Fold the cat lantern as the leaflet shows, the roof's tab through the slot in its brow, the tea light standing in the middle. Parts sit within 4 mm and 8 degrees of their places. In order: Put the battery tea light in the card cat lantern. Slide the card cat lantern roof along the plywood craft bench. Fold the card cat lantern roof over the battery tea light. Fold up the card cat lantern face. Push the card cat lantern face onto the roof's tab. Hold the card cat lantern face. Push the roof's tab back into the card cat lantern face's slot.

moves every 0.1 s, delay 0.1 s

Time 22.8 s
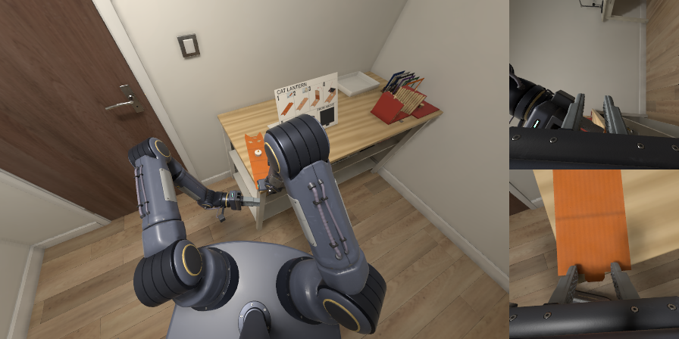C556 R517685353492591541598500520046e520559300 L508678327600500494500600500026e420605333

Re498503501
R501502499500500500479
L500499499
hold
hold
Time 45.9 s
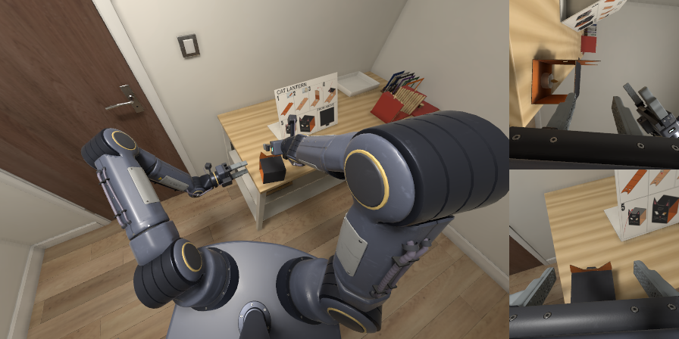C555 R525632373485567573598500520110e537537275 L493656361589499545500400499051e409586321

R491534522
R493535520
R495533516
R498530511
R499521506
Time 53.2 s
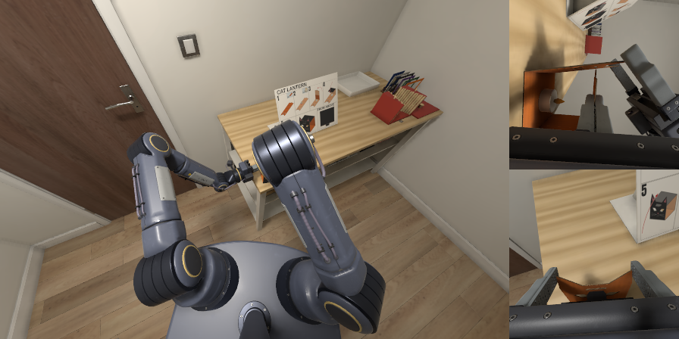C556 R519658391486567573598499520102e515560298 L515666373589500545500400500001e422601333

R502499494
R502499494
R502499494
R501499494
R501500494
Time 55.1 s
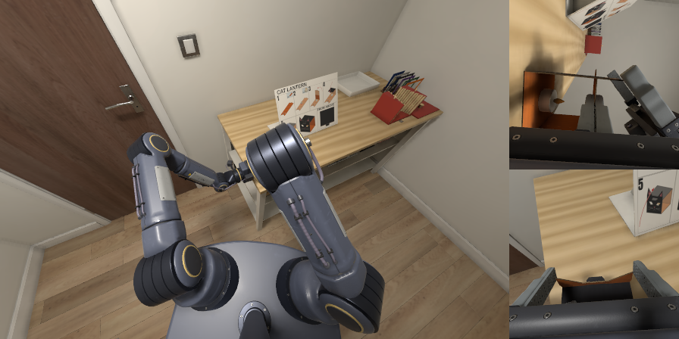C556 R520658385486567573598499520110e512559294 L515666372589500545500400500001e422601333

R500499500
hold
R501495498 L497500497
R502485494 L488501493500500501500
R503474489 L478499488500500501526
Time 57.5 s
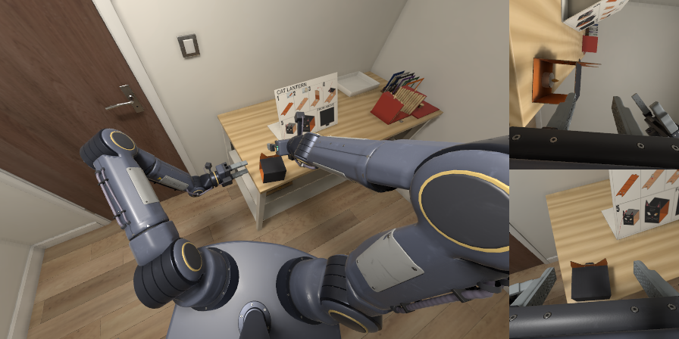C555 R529623364486567573598499520110e552533264 L493656361589501545501400500051e408586321

done
